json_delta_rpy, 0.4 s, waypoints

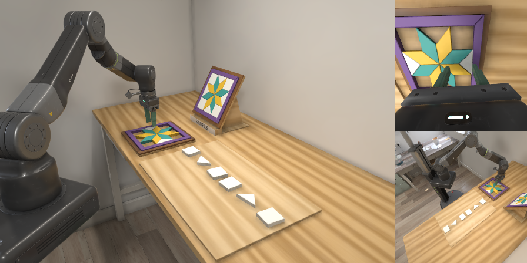R 723 43 62, 0 -1 -100, 55 84 0, 54. Base. Camera -387 -709 584, 83 39 -40, 41 -91 -4

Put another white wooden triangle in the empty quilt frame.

{"arm": {"position": {"x": -61.3, "y": -107.5, "z": 27.9}, "rotation": {"roll": 0.4, "pitch": 0.3, "yaw": 27.6}}, "base": {"forward": -0.1, "left": 0.0, "turn_left": 0.0}}
